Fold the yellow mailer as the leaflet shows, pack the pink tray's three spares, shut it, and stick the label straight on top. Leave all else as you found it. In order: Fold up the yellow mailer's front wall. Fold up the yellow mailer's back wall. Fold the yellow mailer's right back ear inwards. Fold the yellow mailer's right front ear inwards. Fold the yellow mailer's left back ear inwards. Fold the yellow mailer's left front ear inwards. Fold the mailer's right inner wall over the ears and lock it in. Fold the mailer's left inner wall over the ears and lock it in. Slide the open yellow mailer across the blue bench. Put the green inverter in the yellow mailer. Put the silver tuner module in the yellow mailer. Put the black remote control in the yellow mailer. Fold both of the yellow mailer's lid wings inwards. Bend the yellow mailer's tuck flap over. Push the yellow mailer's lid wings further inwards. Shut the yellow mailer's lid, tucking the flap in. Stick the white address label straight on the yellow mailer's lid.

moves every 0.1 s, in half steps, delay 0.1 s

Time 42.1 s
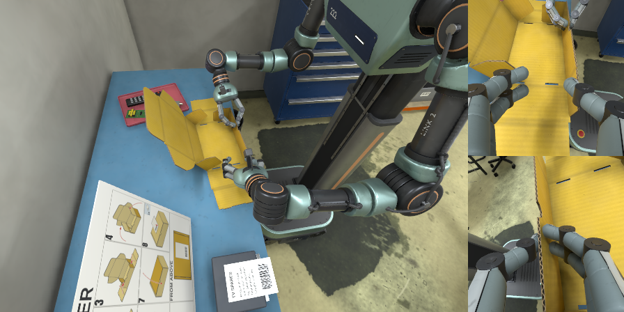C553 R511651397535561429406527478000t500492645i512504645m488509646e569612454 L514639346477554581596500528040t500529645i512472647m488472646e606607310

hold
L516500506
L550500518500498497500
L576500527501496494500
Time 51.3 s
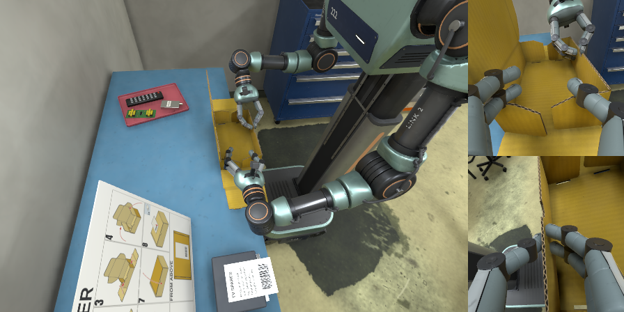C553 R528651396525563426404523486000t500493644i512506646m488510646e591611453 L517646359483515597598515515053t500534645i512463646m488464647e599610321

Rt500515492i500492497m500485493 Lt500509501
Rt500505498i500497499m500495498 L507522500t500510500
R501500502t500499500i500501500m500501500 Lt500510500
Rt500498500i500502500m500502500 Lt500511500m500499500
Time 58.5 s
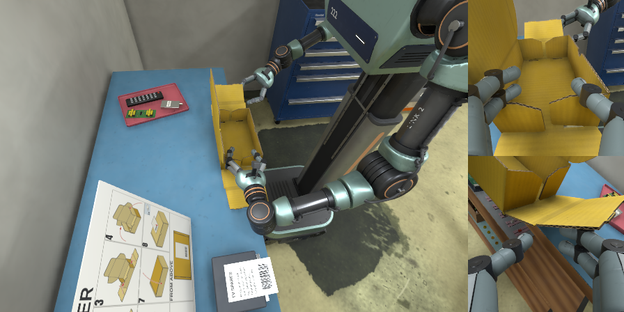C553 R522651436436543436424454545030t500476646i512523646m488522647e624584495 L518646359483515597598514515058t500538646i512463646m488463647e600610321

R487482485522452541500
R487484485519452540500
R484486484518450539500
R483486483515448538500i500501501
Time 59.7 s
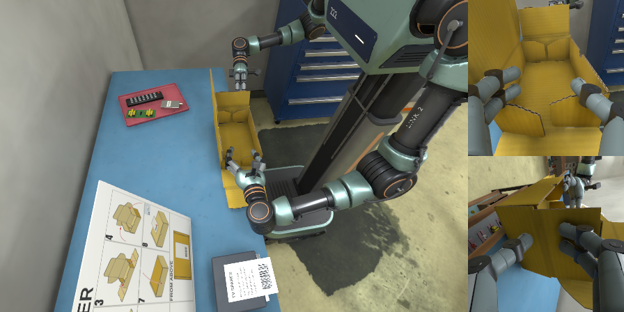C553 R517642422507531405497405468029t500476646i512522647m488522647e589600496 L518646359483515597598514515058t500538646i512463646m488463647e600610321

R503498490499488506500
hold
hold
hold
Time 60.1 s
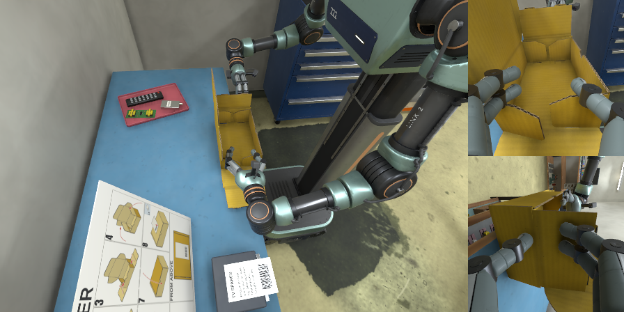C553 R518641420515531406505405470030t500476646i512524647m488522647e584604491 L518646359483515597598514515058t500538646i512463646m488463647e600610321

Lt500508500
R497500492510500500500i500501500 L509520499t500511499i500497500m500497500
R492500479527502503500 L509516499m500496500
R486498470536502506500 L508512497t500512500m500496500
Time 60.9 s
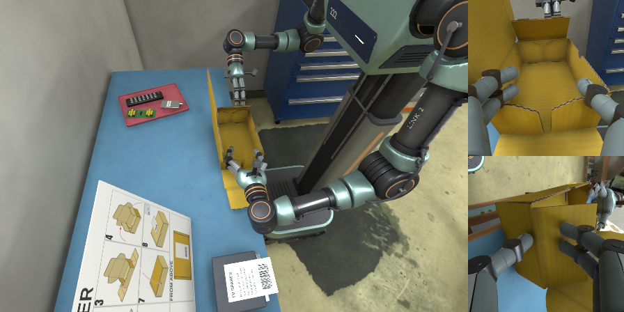C553 R514642414512561422509421439030t500476646i512524647m488523647e584607482 L519645359483516597598514515069t500546645i512461646m488459647e601610321

R497502492517500503500i500499500m500501499 Lt500483498i500510499m500512499
Lt500475496i500516498m500518498
Lt500479496i500513498m500514498
Rm500500501 Lt500493499i500503499m500504499
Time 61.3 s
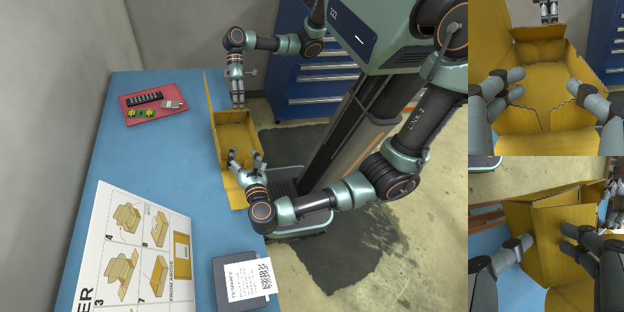C553 R513642413510570429510428431031t500476646i512524646m488523646e584610475 L519645359483516597598514515040t500528643i512472645m488470646e602610320

Lt500505502i500495501m500496501
Ri500498500m500499500 Lt500510503i500491502m500493501
Ri500497500 Lt500511502i500492501m500493501
Li500494501m500494501
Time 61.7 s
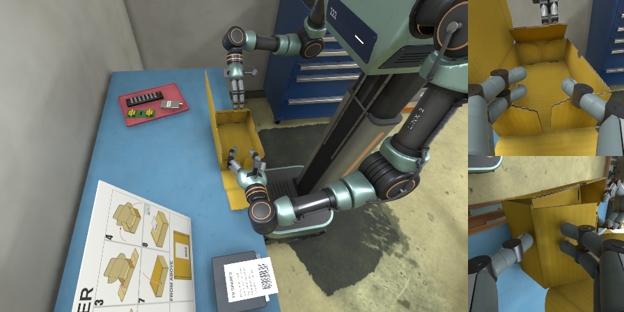C553 R513642413511570429510428431031t500476646i512524647m488523647e584610475 L519645359483515597598514515042t500528644i512469646m488469646e602610320

Lt500508501i500496500
Ri500497500 Li500497500m500496500
Lt500506501i500497500
R502504499503500500500 Lt500506501m500497500
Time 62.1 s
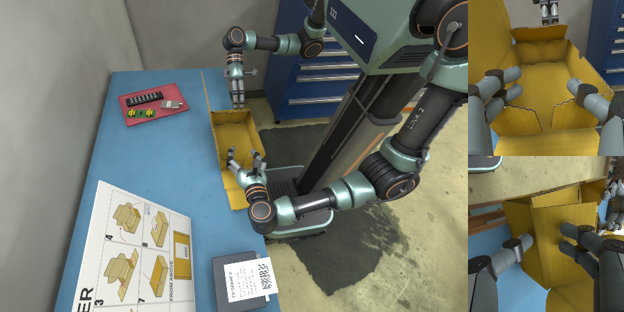C553 R513642413511570429510428431030t500476646i512524647m488523646e584610475 L519645359483515597598514515052t500533645i512464646m488464646e602610320

R501506494515494504500 L504508499
R497508490529490506500i500496500
R497514485535492507500 Li500499500
R497520485535494507500 Lt500504500m500499500
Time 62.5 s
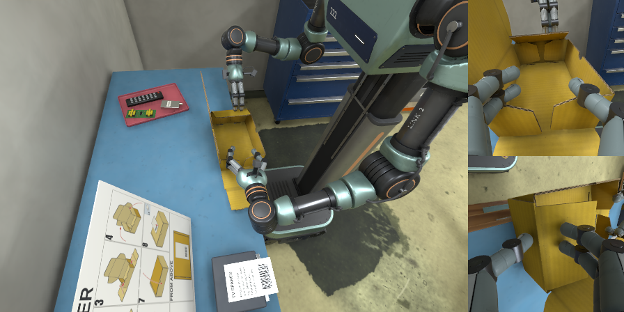C553 R513644412511579440515439422030t500476646i512524647m488523646e583611467 L519645359483515597598514515056t500536645i512463646m488462646e602610320

R497528490528496505500
R498534494520498503500i500497499 L503508500
R502540499
R503540500
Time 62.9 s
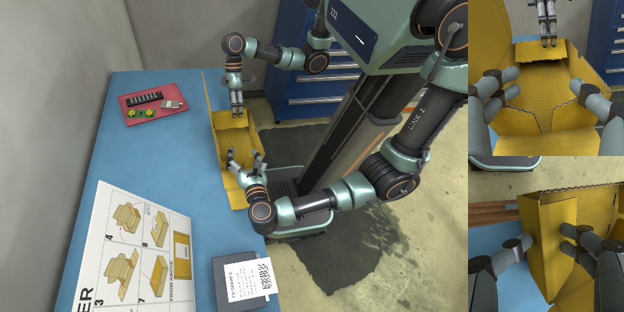C553 R512649410509589455519454413030t500476646i512523647m488524646e583612450 L519645359483515597598514515057t500536645i512462646m488462646e602610320

R502528503503500500500
hold
Rm500499500
R503502500
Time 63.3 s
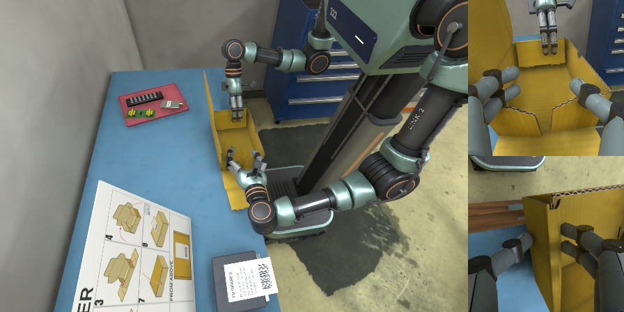C553 R512654410509589456519455413031t500476646i512523647m488524646e584612449 L519645359483515597598514515057t500536645i512462646m488462646e602610320

Ri500497499m500498500
Rt500504500i500498499m500500501 Lt500495500i500507500m500507500
R500506503t500509497i500493498m500494498 L504508502t500487498i500513499m500513499
R498512504503500500500t500517494i500486496m500487496 L504510502t500479495i500519497m500519497
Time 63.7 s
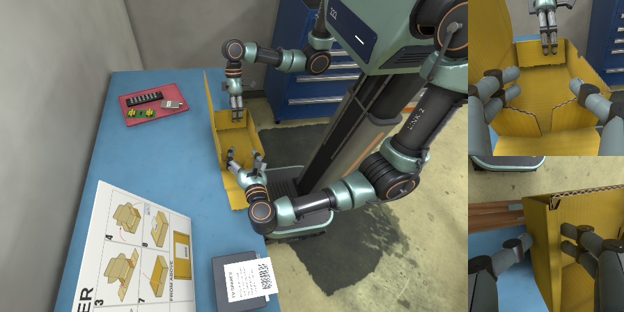C553 R512654410509589456519455413029t500477646i512523646m488524647e584612449 L519645359483515597598514515053t500534645i512465646m488464647e602610321

R497512502506500501500t500521490i500481493m500481493 L503510500t500480494i500517496m500518496
R497510500t500517492i500483494 L502510499t500493498i500507499m500508498
R499508498503500500500t500515494i500484495 L502508499t500504502i500497501m500499501
Rt500514495m500486496 Lt500510504i500492503m500494502
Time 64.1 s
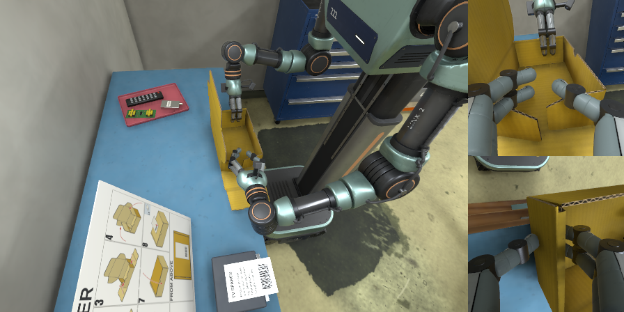C553 R511656411509590458519457412017t500484642i512518645m488518645e584611448 L519646359483515597598514515019t500516641i512481644m488479644e601610321

Ri500485495m500487496 Lt500511504i500492502m500494502
Rt500513495i500485495 Lt500511503i500494501m500494501
Rt500512496i500486496m500488497 Lt500511502i500495500
Rt500511496i500487496m500489497 Lt500510502m500495501
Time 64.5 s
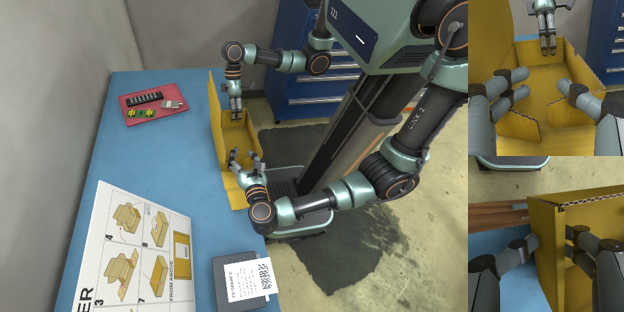C553 R511656411509591459519458411017t500484643i512518645m488518645e584611447 L519646359483515597598514515032t500522643i512473646m488473646e601610321

Rt500510497i500488496 Lt500509502i500497501
Rt500509497m500490497 Lt500508502
Rt500508498i500489497m500491498 Lm500498500
R498504501t500516493i500482493m500484494 Lt500508501i500499500m500498500
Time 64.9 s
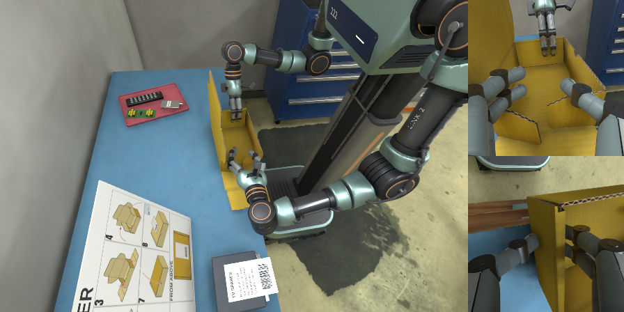C553 R511656411509591459519458411017t500484643i512518645m488519645e584611447 L519646359483515597598514515039t500525644i512469647m488470647e601610321

R497500502500498500500t500523489i500477491m500479492
R496498505t500523488i500477490m500478491
R497498507500498500500t500524488i500476490m500477491
R499498508 Lm500498500
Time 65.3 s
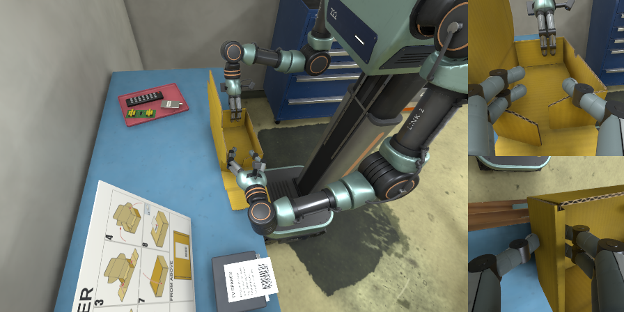C553 R511655411509591459520458411016t500485643i512518646m488518645e583612448 L519646359483515597598514515042t500528644i512468647m488469647e601610321

R499498508
R499498508
R499498508
R500498507
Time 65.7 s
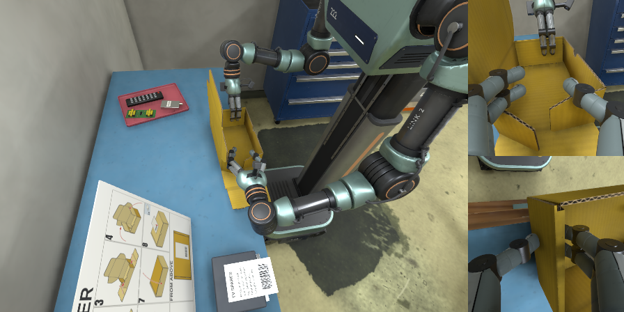C553 R511655412509591459520458411015t500485643i512518646m488518646e583612449 L519646359483515597598514515043t500529644i512468647m488469647e601610321

hold
R501500504
R499506506
R499510506
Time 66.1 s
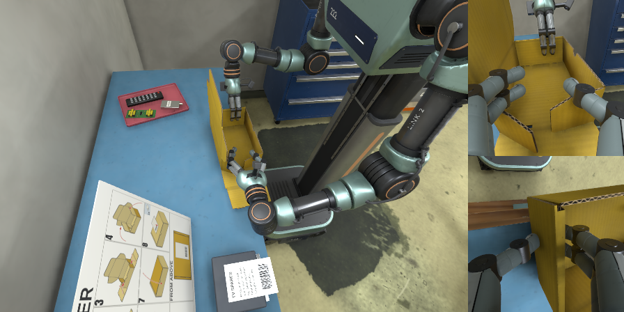C553 R511655413509591459520458412015t500485643i512518646m488518646e583612449 L519646359483515597598514515044t500529644i512468647m488468647e601610321

R500514507t500522489i500475489m500477490
R500518507
R499522508
Rt500523487i500476490m500477490
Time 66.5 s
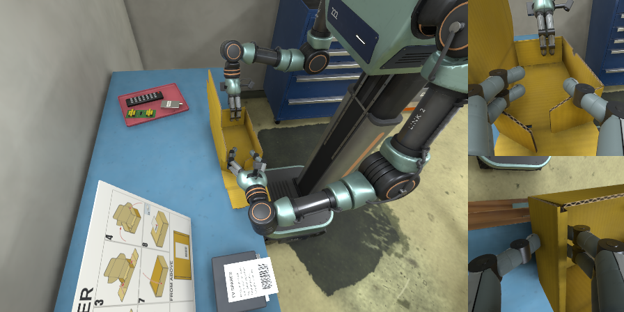C553 R510656413509590458521457412015t500486643i512519646m488519646e583612450 L519646359483515597598514515043t500529644i512468647m488468647e601610321

R500520507
R500520507
hold
Rt500520490i500475491m500476491
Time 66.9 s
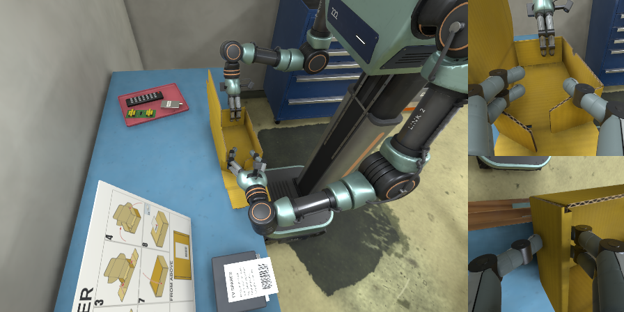C553 R510656413509590458521457412015t500489641i512521646m488521646e583612451 L519646359483515597598513515043t500528644i512468647m488468647e601610321

R501508502t500509496i500488496m500488496
R500494493504498499500t500499500i500499500m500499500
R499492488504496499500t500498500i500501500m500501500
R499496488504498499500i500502500m500502500
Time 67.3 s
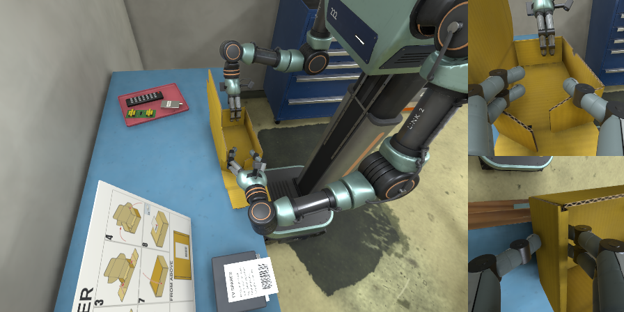C553 R510656413509591460521459411018t500486642i512520646m488521646e583612449 L519646359483515597598514515043t500529644i512468647m488468647e601610321

R501502492
R502508496501500502500
R500512497t500504499
R500514497500498500500
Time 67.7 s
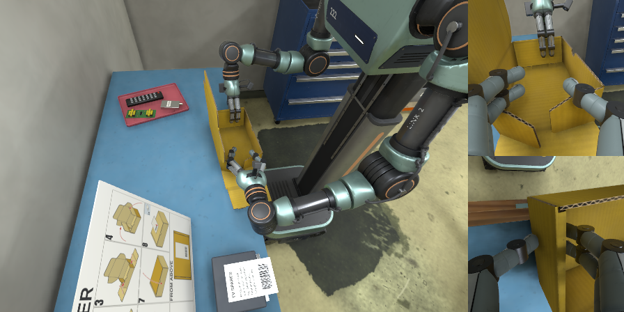C553 R510657412509592462522461411023t500484642i512523647m488524646e582611446 L519646359483515597598514515044t500529644i512468647m488467647e601610321

R500510497t500505499m500498500
R502504496500500500500i500498499
hold
Rt500505498i500497499m500497499
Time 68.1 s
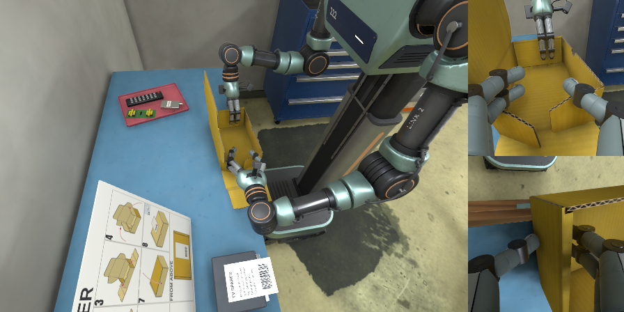C553 R510658412509592463522461410022t500484642i512524647m488524647e582611446 L519646359483515597598514515044t500529644i512468647m488467647e601610321

Rt500502500i500499500m500498500
R502502496t500507499i500490497m500489497
R502504499t500518493i500480493m500479493
R501504502t500526486i500473489m500473489
R501504504497500500500i500476491
R501504504496500498500t500526486i500475491m500475490
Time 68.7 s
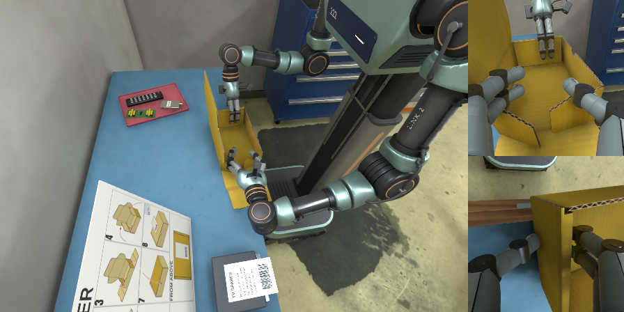C553 R509658412509592462522461410018t500486642i512521646m488521646e582612447 L519646359483515597598514515044t500529644i512468647m488467647e601610321

R501504504493500497500t500525486i500479492
R501502502492500499500t500524486m500482493
R500498500492500499500
R502498499493500497500t500522488i500482493m500482493
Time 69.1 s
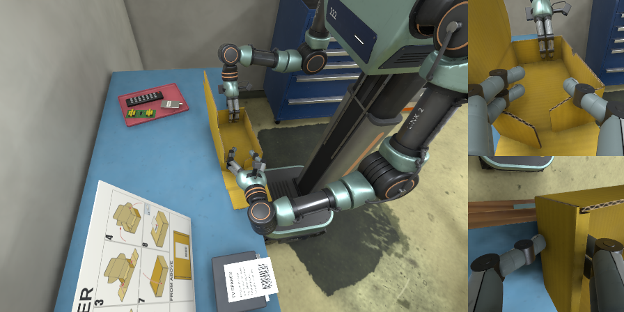C553 R509659413510591459522457412004t500492640i512513644m488513644e581612451 L519646359483515597598514515044t500529644i512468647m488467647e601610321

R501498502493500497500
R501498502494500499500
Ri500479491m500479491
hold
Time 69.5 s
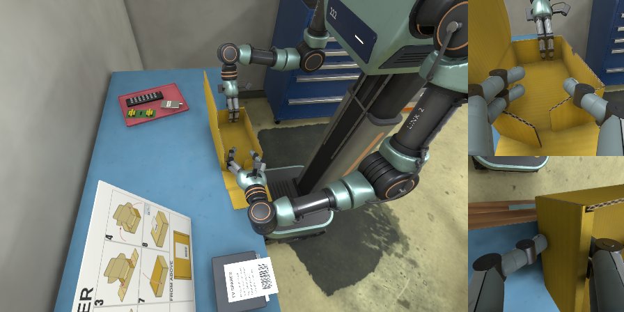C553 R509659413511588455521453414003t500494640i512514645m488514645e580612454 L519646359483515597598514515044t500529644i512468647m488467647e601610321

R502500499
hold
Rt500522487i500479490m500478490
R502498499
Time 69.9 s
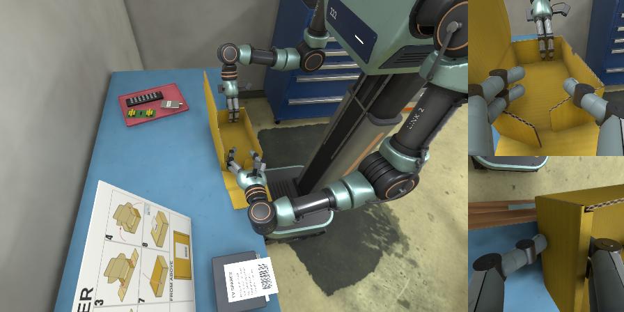C553 R509659413511588455521453414003t500493641i512513645m488514645e580612454 L519646359483515597598514515044t500529644i512468647m488467647e601610321

R502500499
R500506500503500500500
R500510500504500502500
R500514500506500501500
R500514500
R500512500503500500500t500519488i500477489
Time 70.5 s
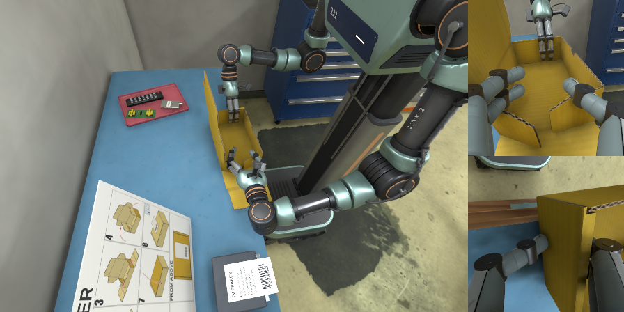C553 R509660414511590457522456413002t500495640i512514646m488515646e581612453 L519646359483515597598514515044t500529644i512468647m488467647e601610321

hold
hold
Rt500518490m500476488
R500508497t500513494i500483493m500483493
R500500493506498501500t500504498i500495498m500495498
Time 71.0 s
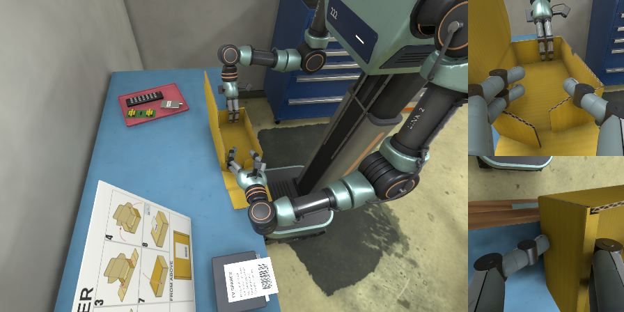C553 R509660414510590458522456413001t500496639i512515646m488515646e581612452 L519646359483515597598514515044t500529644i512468647m488467647e601610321

R499492491t500499500i500501500m500501500
R500490490503498500500t500498500i500502500m500502500
R501490494t500498500i500503500m500503500
R502490496497500500500t500497500i500505500m500505500
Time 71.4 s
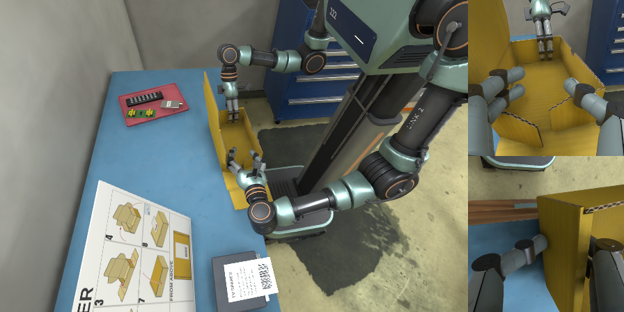C553 R509659413510591460523459412007t500492640i512516646m488516646e581612449 L519646359483515597598514515044t500529644i512468647m488468647e601610321

R501486494t500490502i500505500m500505500
R495466493t500487504i500505500m500504500
R491446494t500485504m500503500
R490440493t500491503
